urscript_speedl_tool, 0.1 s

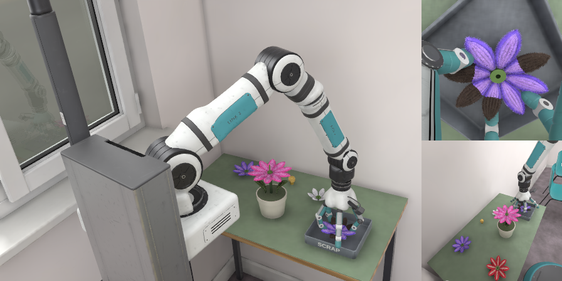R 305 980 1119, -5 100 -7, -83 0 56, 71, tips 0 -44 146, 106 -35 134, 26 37 147, -25 34 147, -106 -35 135. Base. Camera 1017, -6 48 88, 99 12 0

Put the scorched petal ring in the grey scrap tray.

speedl(in_tool([-0.001, 0.002, 0.037, 0.00, 0.00, 0.00]), a=5)
rq_move(146)
set_thumb([0.000, 0.000, 0.000])
set_index([0.000, 0.000, 0.000])
set_middle([0.000, 0.000, 0.000])
set_ring([0.000, 0.000, 0.000])
set_little([0.000, 0.000, 0.000])
set_base([0.000, 0.000, 0.00])
